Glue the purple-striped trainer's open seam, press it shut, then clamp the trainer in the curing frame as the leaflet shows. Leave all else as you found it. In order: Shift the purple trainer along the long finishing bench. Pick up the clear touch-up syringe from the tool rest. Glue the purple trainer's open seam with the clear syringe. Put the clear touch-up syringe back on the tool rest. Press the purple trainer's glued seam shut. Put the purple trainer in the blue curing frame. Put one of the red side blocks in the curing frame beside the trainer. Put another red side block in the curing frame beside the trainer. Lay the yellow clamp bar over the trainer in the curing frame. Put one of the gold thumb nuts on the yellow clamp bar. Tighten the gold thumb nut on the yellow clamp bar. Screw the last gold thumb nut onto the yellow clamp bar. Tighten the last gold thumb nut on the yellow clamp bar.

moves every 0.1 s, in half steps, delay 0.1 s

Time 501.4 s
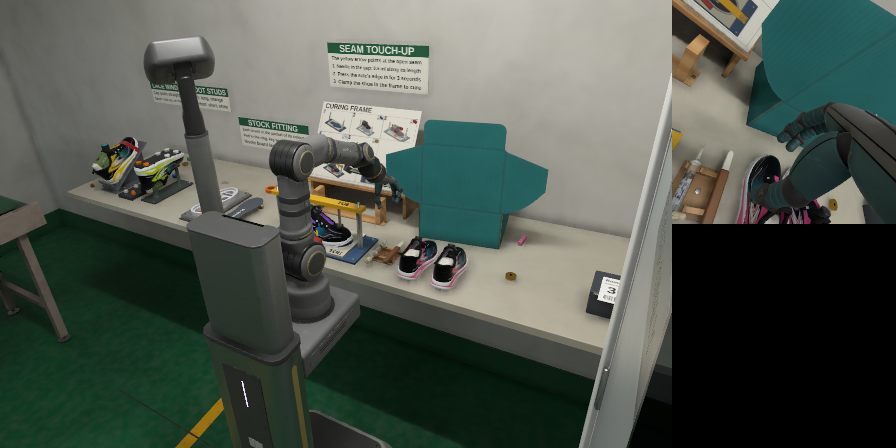C529 R534681604502600496581501559050t513507605i518571605m503570605e471610527

R625508434501524498500
R625508434501524498500
R627506435501524498500
R626506437502522501500
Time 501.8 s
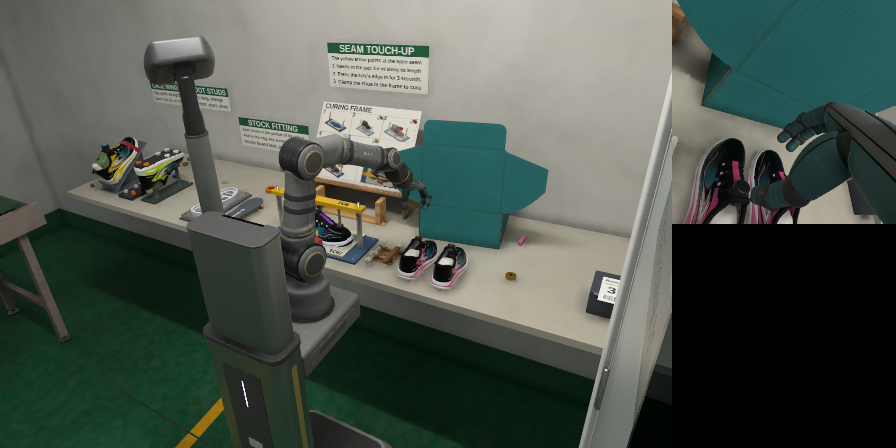C529 R552682595501600496587501549050t513507605i518571605m503570605e476610530

R624506436500522500500
R624508436500522500500
R623508433501524498500
R625508434501524498500
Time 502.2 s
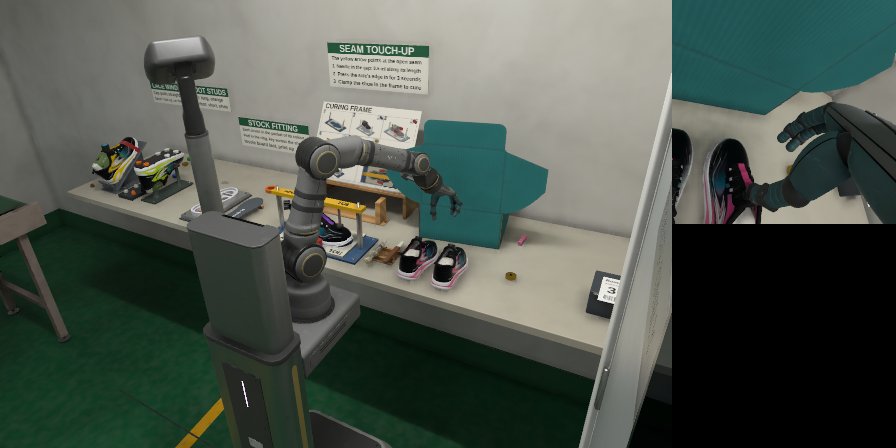C529 R575684583500600496593501537050t513507605i518571605m503570605e485613535

R625506434501524498500
R624508436501522498500
R622508435503522499500
R618520437503524499500
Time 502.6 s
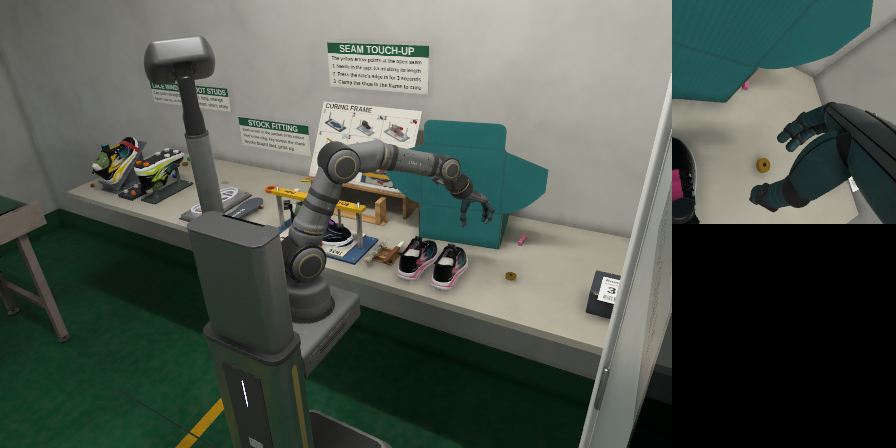C529 R595685572500600497597501524050t513507605i518571605m503570605e497618538

R610540443503526499500
R587570455501526498500
R556596473501526498500
R529606485501524498500
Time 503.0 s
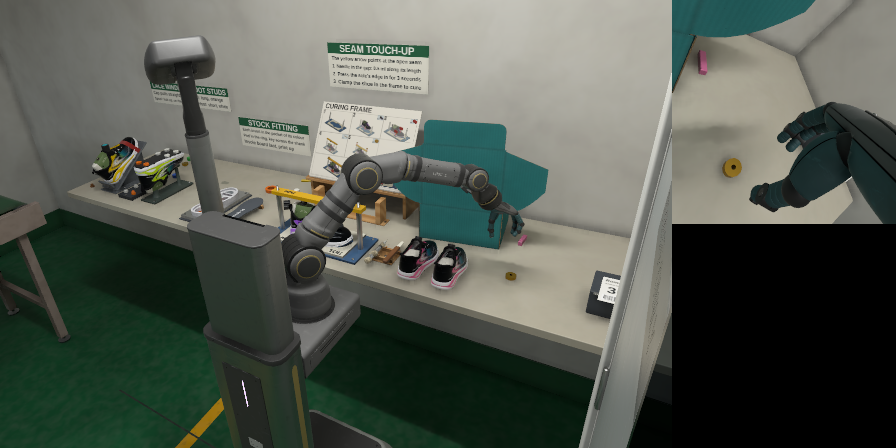C529 R612692563499600499600501510050t513508605i518571605m503570605e511627540

R509602497501520498500
R503586499500514500500
R500568500500510500500
R500546500500506500500
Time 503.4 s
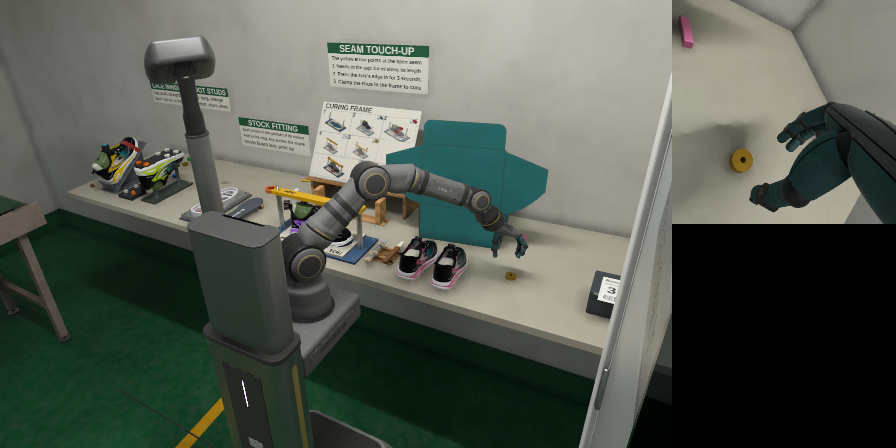C529 R615708562499600499600501499050t513508605i518571605m503570605e516634544

hold
hold
R499502502
hold
